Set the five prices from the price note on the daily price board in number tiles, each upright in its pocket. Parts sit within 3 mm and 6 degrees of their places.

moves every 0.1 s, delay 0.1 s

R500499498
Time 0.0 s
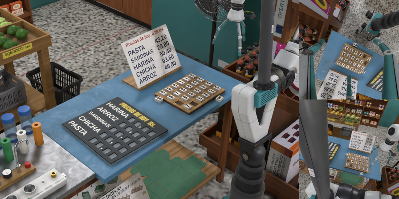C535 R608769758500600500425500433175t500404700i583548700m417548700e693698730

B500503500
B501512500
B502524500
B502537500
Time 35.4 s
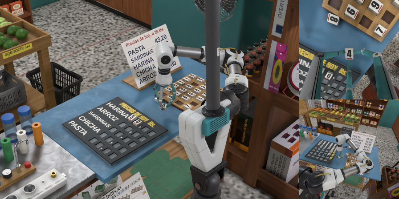C535 R515832707500600500562500421029t500480699i518511699m482511700e598775730

R454499432500531501500
R457499437500529500500
R464502446499525500500
R471504455499520500500
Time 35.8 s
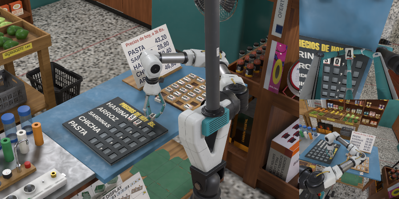C535 R501833687500600500534500406029t500480699i518511699m482511700e576775729

R479507468499515500500
R486508478500510500500
R492506488
R497503494500502501500
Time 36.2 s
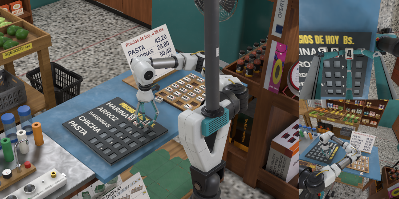C535 R495835679501600500521500402029t500480699i518511699m482511700e567777727

hold
hold
hold
R499504498500501500500
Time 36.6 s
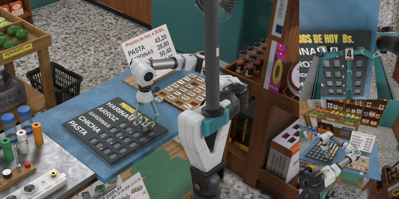C535 R495835678500600500520500402029t500480699i518511699m482511700e567778727

R499507498
R499510498
R499508499500501500500
R500507499
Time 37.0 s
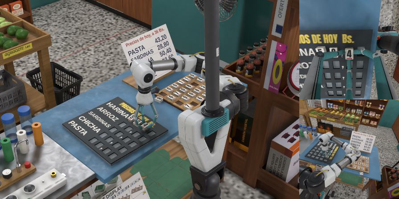C535 R494838678500600500519500402029t500480699i518511699m482511700e567779727

R500506499
R500506499
R500505498
hold
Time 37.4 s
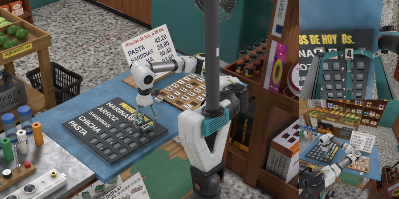C535 R494840678500600499519500402029t500480699i518511699m483510699e568780727

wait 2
Rt500501500i499499500m500499500
Rt500501500i499500500m500500501
Rt500499500i501500500m500501500
R500499499i501500500m499501500
Rt500499500i501501500m498501500
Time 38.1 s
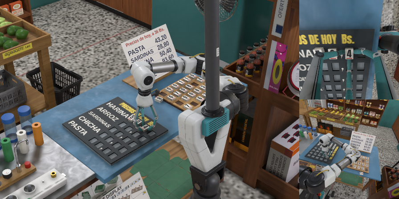C535 R494841678500600499519500402032t500478700i520512699m482511700e568780727

R500497499t500498500i502501500m497501500
R500492499t500495500i504502500m495503500
R500486500
R502481503501497500500i501501500
R504481509501494500500
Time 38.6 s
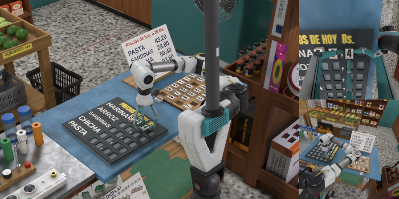C535 R495838678500600500519500402042t500473700i524514700m477514700e568779727

R509484520500488500500
R513487532500482500500
R520491548500474500500
R524495560500467500500
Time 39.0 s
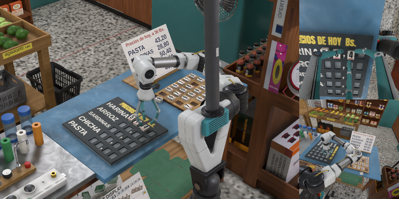C535 R497834685500600500532500405042t500473700i523514700m477514700e575776729

R528498569500462500500
R530499572501460500500e556493503
R530499573501459500500e553492501
R530498573501459500500
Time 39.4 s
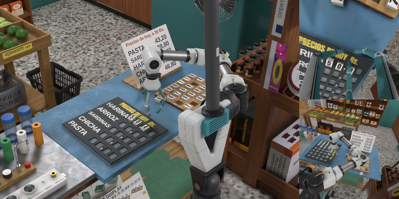C535 R506833707500600499566500425042t500473700i523514700m477514700e593774730

R529499572501459500500
R530499572501459500500
R530499573501459500500
R530499572501459500500
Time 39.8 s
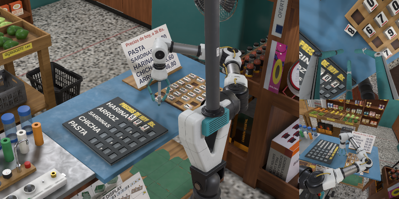C535 R515833730500600499592500461042t500473700i523514700m477514700e605773729

R529499569501460500500
R527499564501463500500
R523500555501468500500
R518502545501474500500
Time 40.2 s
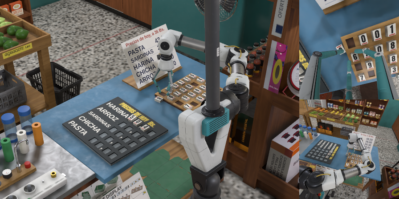C535 R525833752500600499600500502042t500473700i523514700m477514700e610772728

R513505532501481500500
R509507521501487500500
hold
hold
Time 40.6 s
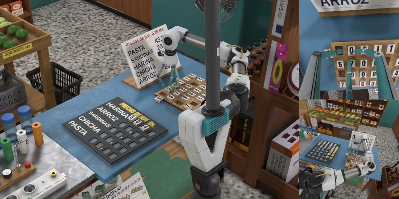C535 R529835763500600499597500523042t500473700i523514700m477514700e611773728

R500500500
R500499499
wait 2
R500504499
R500510499
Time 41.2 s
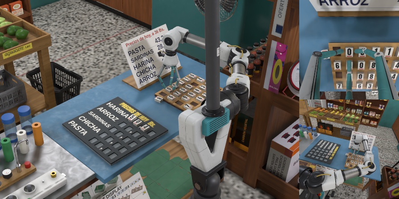C535 R529836764500600500597500525042t500473700i523514700m477514700e611773728

R501513499
R501512499
hold
R500503498
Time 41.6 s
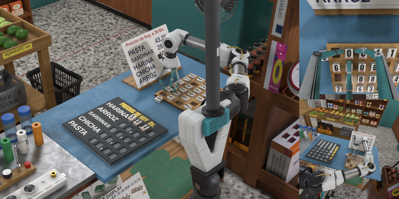C535 R530840764500600500597500525042t500473700i523514700m477514700e611774728

hold
hold
hold
Rt500508500i494496500m506496500
hold
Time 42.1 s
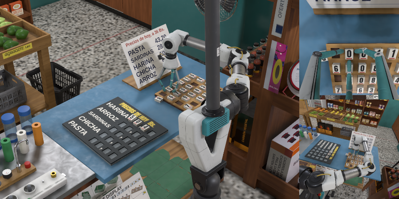C535 R530841764500600500597500525038t500475700i522513700m478513700e611774728

hold
Rt500503500i496498500
Rt500504499i494496499m503498499
Rt500505498i492495498m505497499
Rt500506498i491493498m506496499
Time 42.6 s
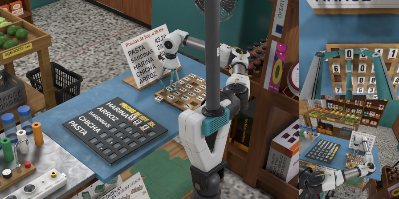C535 R530840764500600500597500525030t500479700i519511700m481511700e611774728

Rt500507498i490492497m507496499
Rt500508498i489491496m508496498
hold
hold
R500492499
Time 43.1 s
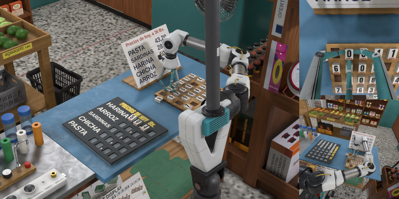C535 R530840764500600500597500525029t500479699i518511700m482510700e611774728

R499485498
R498479494500502500500
R496478487500505500500
R493481475500512500500
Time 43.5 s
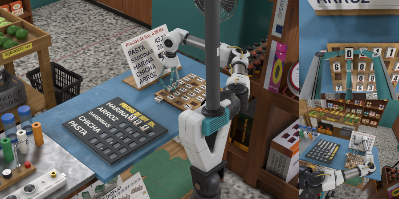C535 R529837763500600500597500524029t500479699i518511700m482510700e611773728

R490486462500518500500e501495500
R485491445500527500500
R481495431500533500500
R479497422500538500500
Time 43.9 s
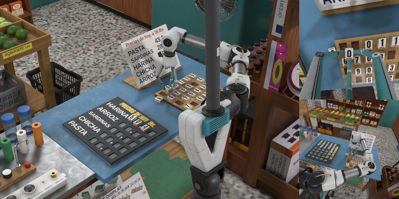C535 R526833751500600500600500503029t500479699i518511700m482510700e611772728

R478498418499539500500
R478499417499540500500
R477499416499541500500
R477499416499541500500
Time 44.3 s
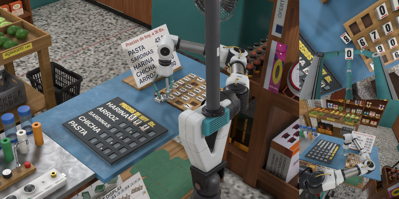C535 R519832726500600500593500462029t500479699i518511700m482510700e605773729

R477499416499541500500e461503503
R478499417499541500500
R478498418499541500500
R479499421499540500500
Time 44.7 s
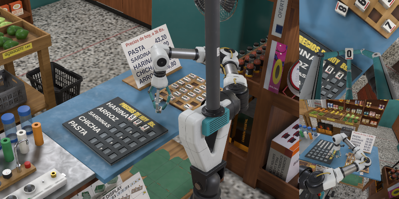C535 R511832700500600500567501426029t500479699i518511700m482510700e591774730

R480499426499537500500
R483502436499532499500
R487504447500526500500
R491507462500519500500
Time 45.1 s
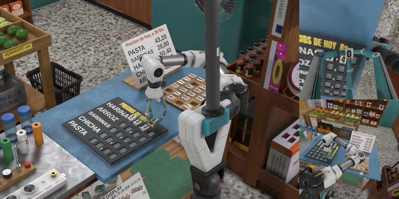C535 R504833678500600500534500406029t500479699i518511700m482510700e573776728

R494508475500512500500
R497507486499507500500
hold
hold
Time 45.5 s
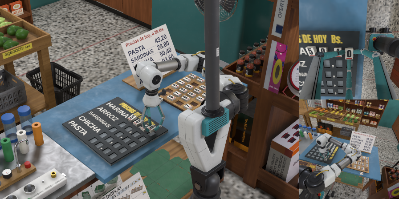C535 R502835670500600500521500402029t500479699i518511700m482510700e568778727

hold
hold
R499503498
R499506498
R499508498
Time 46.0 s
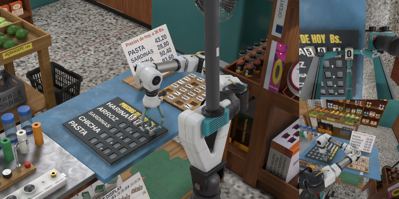C535 R502836670500600500520500402029t500479699i518511700m482510700e568778727

R500508498
R500507498
R500506499
R500505499
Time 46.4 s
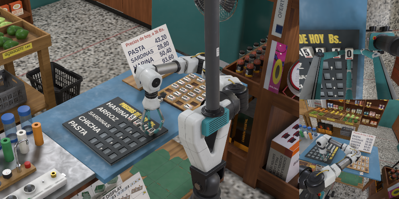C535 R502839670500600499520499402029t500479699i518511700m482510700e568780727

R500504499
hold
hold
hold
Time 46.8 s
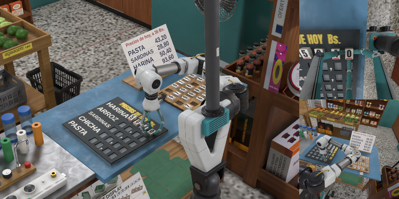C535 R502840670500600499520500402028t500479699i518510700m483510700e569780727

Rt500501500i499500500m500500499
Rt500501500m500500499
Rt500499500i501500500m500501500
Ri501500500m500500501
Rt500498500i501500500m499501501
Rt500498500i502501500m498501500
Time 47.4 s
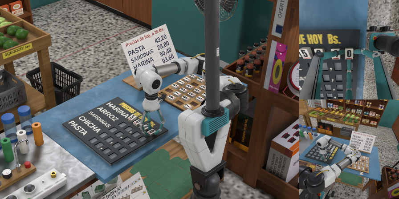C535 R502840670500600499520499402032t500477700i520511700m481511700e569780727

Rt500497500i504502500m496502500
hold
Rt500499500i503502500
hold
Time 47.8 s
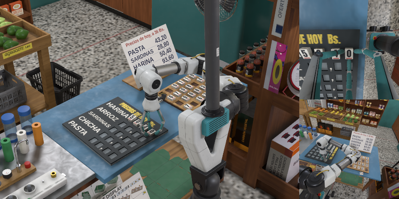C535 R502840670500600499520499402039t500474700i523513700m478513700e569780727

Ri501500500
Ri500499500
Ri499499500
R500498499
R500497499
R500491499
R499485499
R497481502
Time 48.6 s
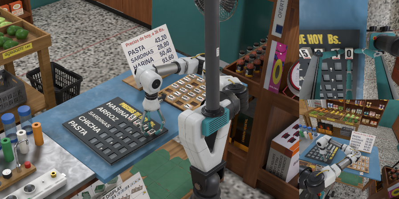C535 R502839670500600499520500402039t500474700i523513700m478513700e569779727

R493480506m500500499
R486483514i499500499
R479486523
R469491534
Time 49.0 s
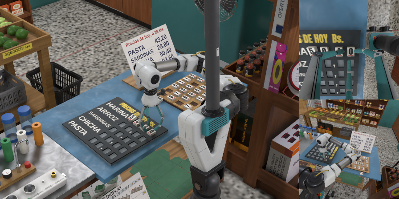C535 R500834673500600499520499402039t500474700i522513700m478513699e568776727

R462495542e495492499
R459498546
R459499545
R465499540
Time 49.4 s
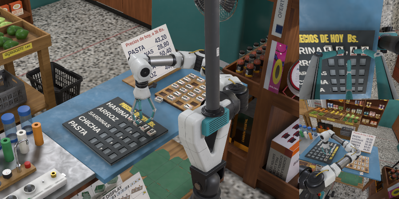C535 R488832686501600499520499402038t500474700i522513699m478513699e565774726

R471500533
R480500523
R487500514
R493500507
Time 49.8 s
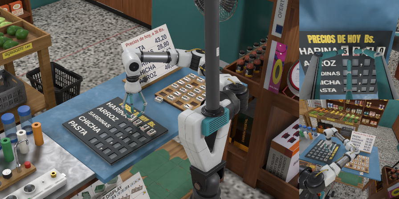C535 R480832696501600499520499402038t500474700i522513699m478513699e562774726

hold
hold
hold
hold
R500499499500507500500t500498500i501501500m499501500
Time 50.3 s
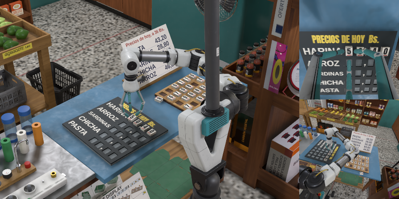C535 R478833698500600499520499402038t500474700i522513699m478513699e562774725

R500499499499514500500
R500500500499521501500i501501500
R500500500498523501500
R501500500498524501500
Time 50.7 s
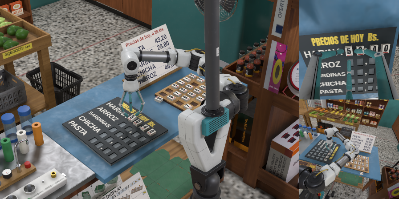C535 R478833698499600499505499400042t500472700i523514699m477514699e562774726

R501499500498524501500
R501499500498524501500
R501499499498524501500
R500500499498523500500
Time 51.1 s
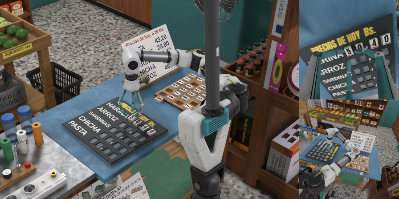C535 R478833698498600497479496402042t500472700i523514699m477514699e564775726

R500500499497523500500
R500500499497523500500
R501500499498524501500
R501500499498524501500
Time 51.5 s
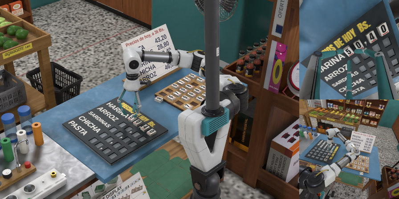C535 R478833698496600494455493411042t500472700i523514699m477514699e565777726

R501500499498524501500
R501499500498524501500
R501500500498523501500
R500504499499517500500
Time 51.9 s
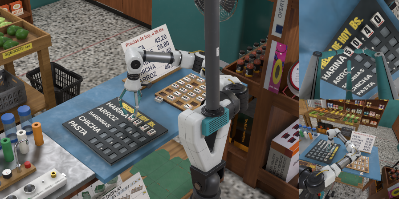C535 R479834698494600494434491426042t500472700i523514699m477514699e567778727

R500509499499509500500
R500511498
R500510499
R499506498
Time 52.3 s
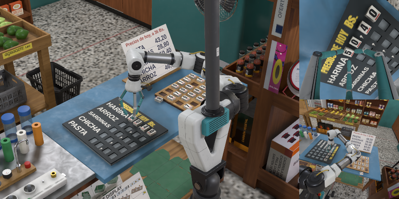C535 R479836698493600493426490434042t500472700i523514699m477514699e568780727

R498503497
R497501496
R497499495
R497499495
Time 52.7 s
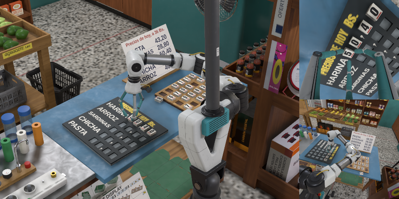C535 R478838698493599493426490434042t500472700i523514699m477514699e567780726

R497499496
R497499497
hold
R501497499
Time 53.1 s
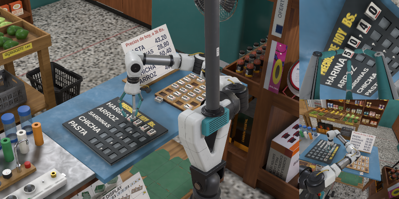C535 R477838697493599493426490434042t500472700i523514699m477514699e566780726

R503496501t500502499
R503492501
R501489500t500501500
R497490495
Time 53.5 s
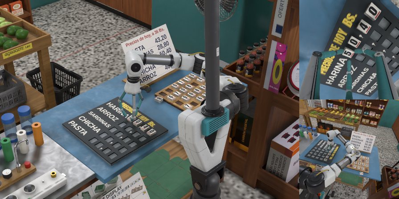C535 R478837698493599493426490434041t500473699i523514699m477514699e567779726

R493494492
R493498492
hold
hold
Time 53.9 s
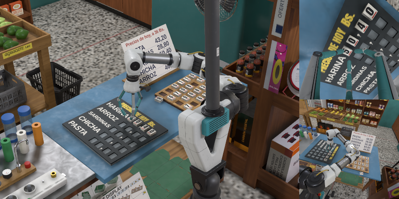C535 R476835696493599493426490434041t500473700i523514699m477514699e565779726

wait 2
R500500498
R500502498
R500504498
R500505499
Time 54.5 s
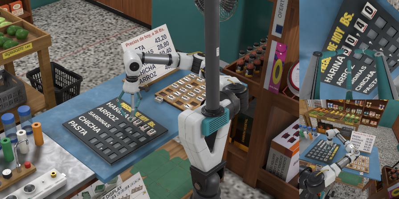C535 R476836696493599493426490434041t500473700i523514699m477514699e565779726

R500505499
R500505499
R500504499
hold
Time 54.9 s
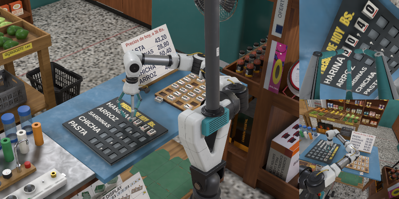C535 R476837696493599493426490434041t500474699i523514699m477514699e565780726

Rt500499500
R500499499
hold
Rt500498501
hold
R500499498t500498501
